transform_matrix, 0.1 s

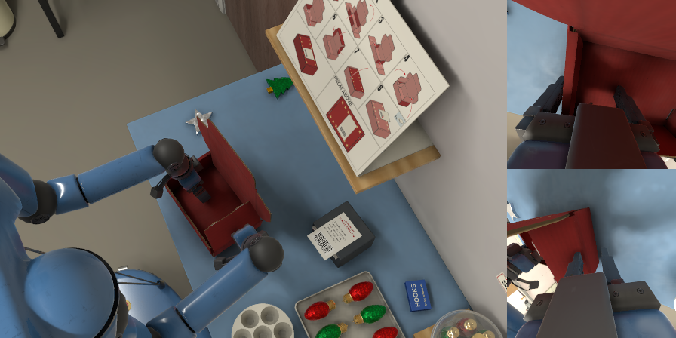R 415 -144 84, 9 48 -87, -15 -86 -49, 36. L 452 85 15, 17 -5 -98, -17 -99 2, 93. Base. Camera 148 -522 1479, 28 32 -90, 71 -70 -3
right matrix: 0.985 -0.151 0.088 0.415 -0.175 -0.859 0.482 -0.144 0.003 -0.490 -0.872 0.084; gripper: 0.036
left matrix: 0.972 -0.166 0.168 0.452 -0.159 -0.986 -0.053 0.085 0.174 0.025 -0.984 0.015; gripper: 0.093
base: 0.000 0.000 0.000

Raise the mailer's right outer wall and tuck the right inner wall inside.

right matrix: 0.985 -0.157 0.077 0.422 -0.175 -0.879 0.444 -0.118 -0.002 -0.450 -0.893 0.085
left matrix: 0.971 -0.165 0.172 0.452 -0.163 -0.986 -0.026 0.086 0.174 -0.002 -0.985 0.001; gripper: 0.094
base: 0.000 0.000 -0.001
